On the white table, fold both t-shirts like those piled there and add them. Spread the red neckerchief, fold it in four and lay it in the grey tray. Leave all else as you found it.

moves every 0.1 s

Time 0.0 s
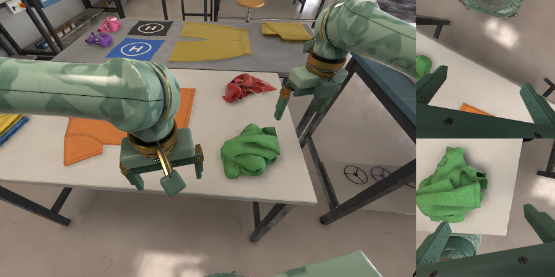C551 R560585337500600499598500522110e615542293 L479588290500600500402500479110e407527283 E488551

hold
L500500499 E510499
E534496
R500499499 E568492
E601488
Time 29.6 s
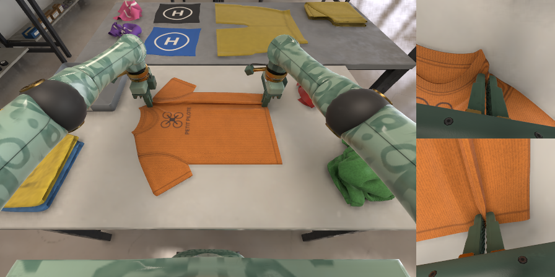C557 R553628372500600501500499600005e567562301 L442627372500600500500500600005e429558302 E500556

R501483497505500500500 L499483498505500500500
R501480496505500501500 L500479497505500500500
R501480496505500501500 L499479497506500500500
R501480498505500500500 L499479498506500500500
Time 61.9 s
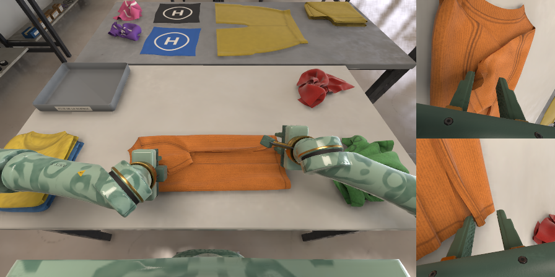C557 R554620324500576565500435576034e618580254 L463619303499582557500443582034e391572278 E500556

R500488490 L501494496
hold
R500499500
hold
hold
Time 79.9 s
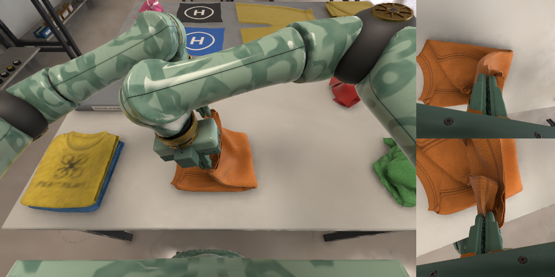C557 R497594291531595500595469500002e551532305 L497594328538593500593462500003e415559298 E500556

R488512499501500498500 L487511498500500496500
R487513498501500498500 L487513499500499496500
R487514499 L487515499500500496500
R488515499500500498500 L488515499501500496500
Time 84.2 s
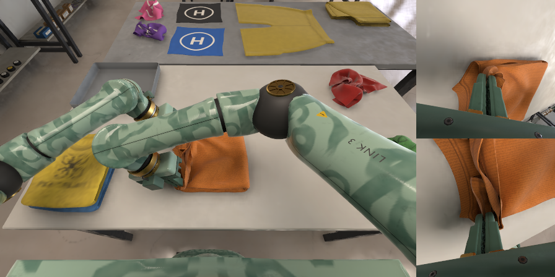C557 R479621290540592500592460501004e527553296 L479621328556583500583444501004e397580277 E500556

hold
hold
R500500499 L500499500
hold
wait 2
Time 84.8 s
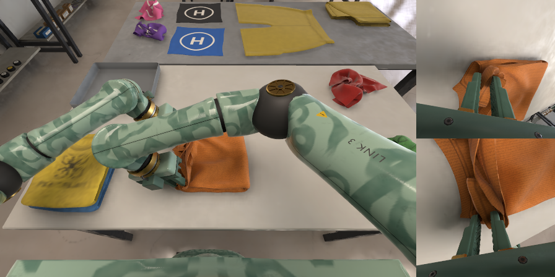C557 R479621290540592500592460501016e527553296 L479621328556583500583444501016e397580276 E500556

hold
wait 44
R498495500501500502503 L497495500501500502503
R496491500501500503506 L494491500501500505507
R495488500500500505500 L494488500500500507500
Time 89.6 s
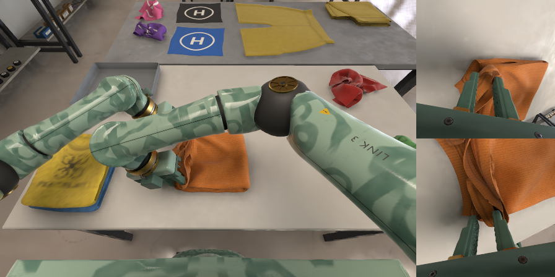C557 R478620290538593501593462500022e528552297 L477619328554584501584446500023e396578277 E500556

R496487500500500506503 L496487500500500508503
R498486500500500507500 L498486500500500510500
R500485500500500507503e515498506 L499485500500500511500
R501486499500500508500 L501485500500500512500
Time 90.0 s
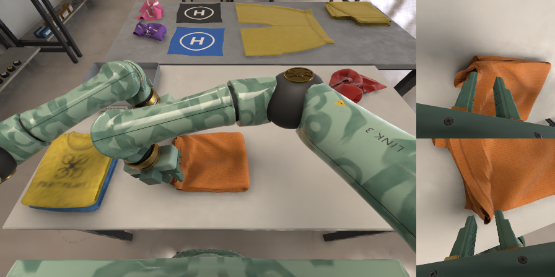C557 R477613291527596501596473500028e532550299 L476613328540592501592460501026e397572283 E500556

R502487499500500508500 L503486499499500512504
R503488499500500507500 L505487499499500511500
R504489500500500506500 L506489499500500509500
R503493500 L504493499
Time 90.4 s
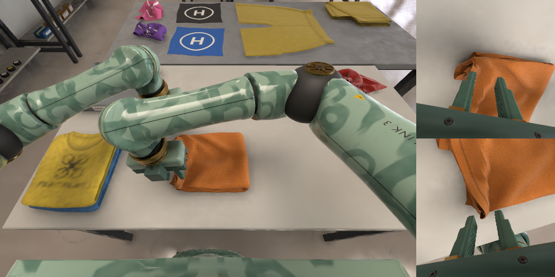C557 R478609291517599501599483500028e539550302 L478608328526596501596474501030e402565290 E500556

L502497499500500502500
R500499499
hold
R501499499500500500503 L501500500
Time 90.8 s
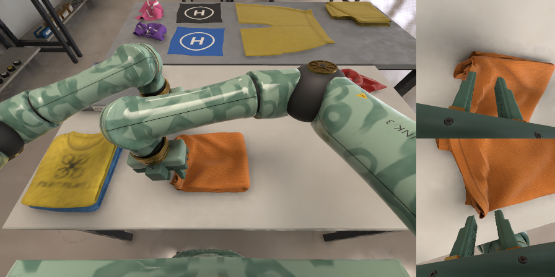C557 R478608290517599501599483500028e540549302 L478608328526597501597474501030e403564290 E500556

R507499500500500501500 L507499500500500501500
R515498500500500502500 L515497500500501503500
R521497501500500503500 L520496500500501504500
R522497500499500503500e526504504 L522497500500500505503
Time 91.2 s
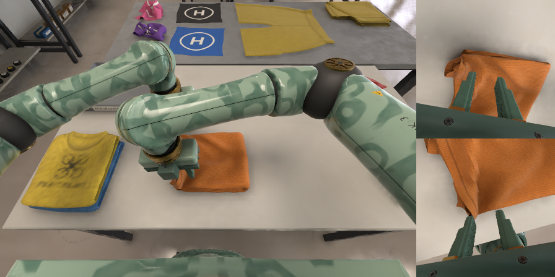C557 R485607291514599501599486500031e546549303 L484607328521598500598479500031e408563294 E500556

R523498500499500502500e528505503 L523498501500500505500
R524499500500500502500 L524498501500500505500
R525499501500500503500 L525498500500500505500
R526499500499500503503 L526499499500500505500
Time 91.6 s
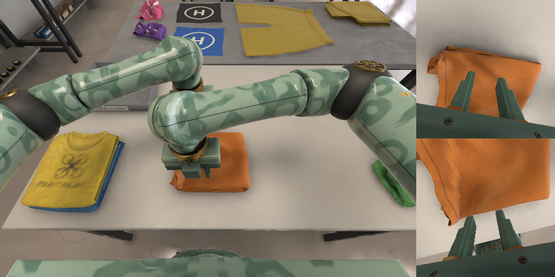C557 R495607291510600500600490501031e559550304 L495606328514599500599486500033e419560299 E500556

R527499500500500503500 L527499500500500505500
R527500500500500503500e534507495 L527499500500500505500
R527501500499500503500e534508493 L527499500500500505500
R527502500e533507492 L527501500500500504503
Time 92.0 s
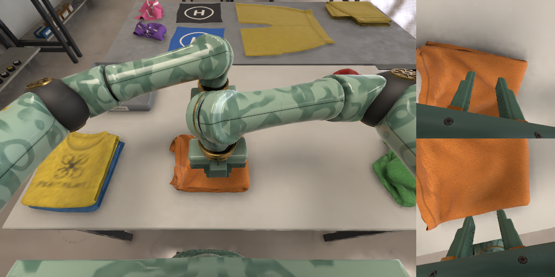C557 R506607291505600500600495501034e573553302 L506606329506600499600494500033e433557302 E500556

R527503500500501501500 L527503500
R526505501500500501500 L526505499501500502500
R525507501500500502500 L525507499501500502500
R524508500 L524508500500500502500
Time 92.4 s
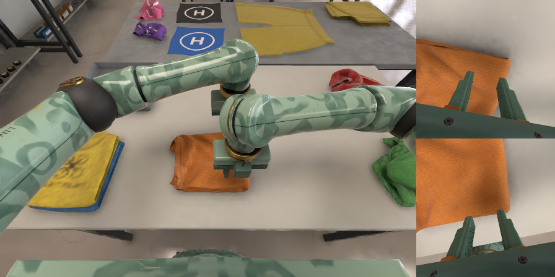C557 R516609292503600500600497500034e587556298 L516609329503600500600497500036e447556302 E500556

R522509500500500501500 L522509500500500502500
R520509500500500501500 L521509500
R519509500e522511485 L520509499501500501500
R517508500500500501500 L517507499
